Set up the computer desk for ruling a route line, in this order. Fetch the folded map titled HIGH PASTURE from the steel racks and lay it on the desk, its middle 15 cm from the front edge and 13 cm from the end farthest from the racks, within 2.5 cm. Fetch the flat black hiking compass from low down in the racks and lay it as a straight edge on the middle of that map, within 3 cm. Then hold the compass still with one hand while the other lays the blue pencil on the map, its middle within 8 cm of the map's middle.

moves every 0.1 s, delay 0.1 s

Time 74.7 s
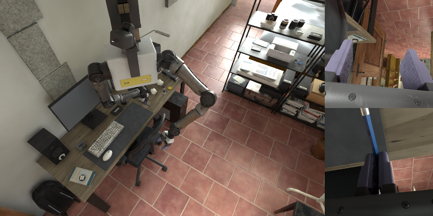C553 R451866531506600496556500583005e381802488 L490835405445579472546500411070e569742443

B545451499
B546449499
B548448499
B548447499
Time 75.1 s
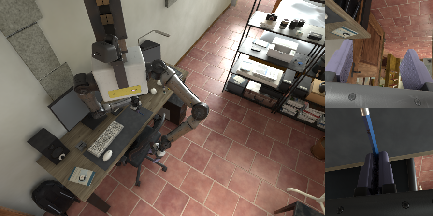C553 R434866506506600496556500583005e365802463 L474835380445579472546500411070e553742418

B548447499
B549447499
B548448499
B546450500
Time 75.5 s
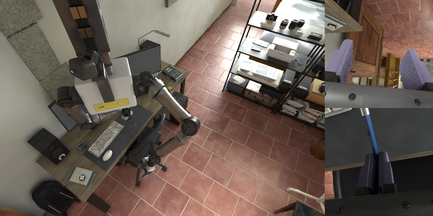C553 R418866479506600496557500582005e348802437 L456835353445579472545500411070e536742391

B544452500
B543454499
B541456499
B537459499
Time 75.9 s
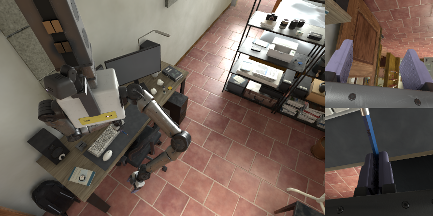C553 R403866455506600496557500582005e333802414 L441835330445579472545500411070e521742367

B534463499
B531467499
B526471500
B522476500
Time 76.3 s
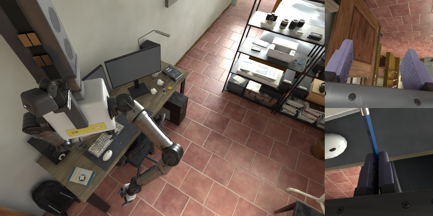C553 R392866438506600496557500582005e322802397 L430835312445579472545500411070e509742350

B518481500
B510490500
hold
hold
